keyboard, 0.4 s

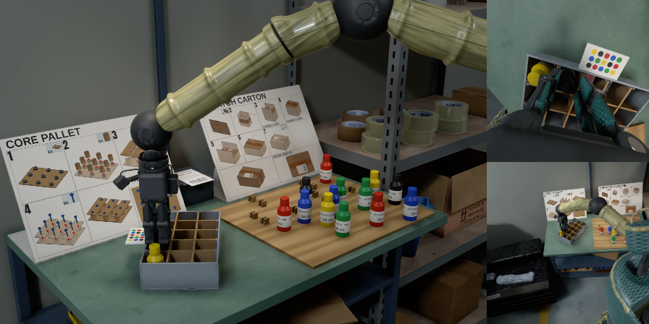R -190 571 1175, 0 100 0, -2 0 100, 36. Base. Camera 670, 0 33 94, 100 0 0

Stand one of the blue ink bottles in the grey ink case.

> d38 r34 w27
